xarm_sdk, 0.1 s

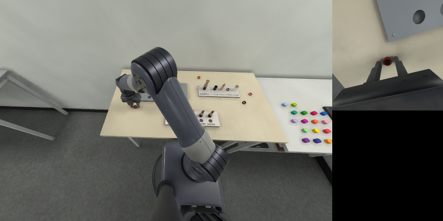R 409 386 19, 0 0 -100, 0 -100 0, 38. Base. Camera 8 158 664, 50 2 -87, 4 -100 0
arm.set_servo_cartesian([408.9, 385.8, 19.3, -180.0, 0.1, -0.1])
arm.set_gripper_position(296)
base.move(0.0, 0.0, 0.0)

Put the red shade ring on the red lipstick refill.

arm.set_servo_cartesian([409.6, 385.8, 13.9, -179.9, 0.0, -0.1])
base.move(0.0, -0.1, 0.0)
